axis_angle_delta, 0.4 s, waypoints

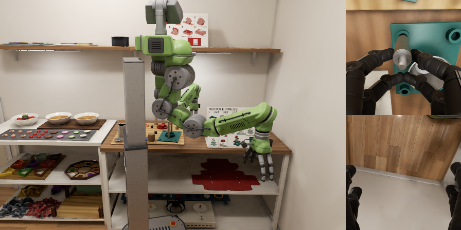R 379 -423 986, 0 0 -100, 0 100 0, 126, tips 18 -74 147, 18 74 147, -18 74 147, -18 -74 147. L 384 481 909, 0 0 -100, 27 96 0, 17, tips 18 15 147, 18 -18 147, -18 -4 142, -18 6 143. Base. Camera -201 -1240 1522, 22 93 -30, 97 -23 1

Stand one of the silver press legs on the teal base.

right position: 0.0 0.0 0.0; rotation: -0.13 0.99 0.02 0.1
left position: 0.0 0.0 -1.7; rotation: -0.72 0.56 0.41 0.4; gripper: 0.2; thumb: 0.0 -2.4 -1.2; index: 0.0 3.4 -1.7; middle: 0.0 1.9 -1.1; ring: 0.0 -2.0 -1.1
base: 0.0 0.0 0.0
